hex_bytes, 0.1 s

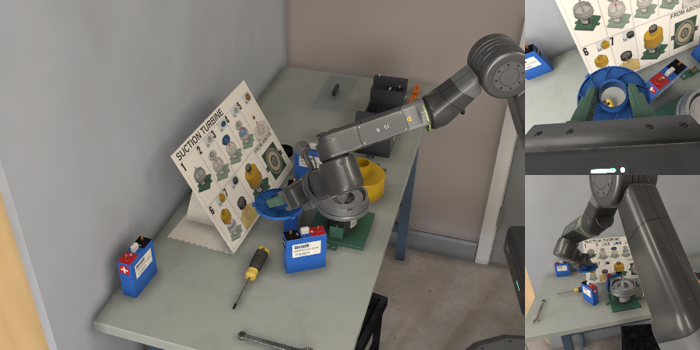R 16 932 1249, -57 62 54, 69 1 72, 46. Camera 1129, -2 57 82, 100 3 0

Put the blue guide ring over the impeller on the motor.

82192E7BC7757FF867AAE
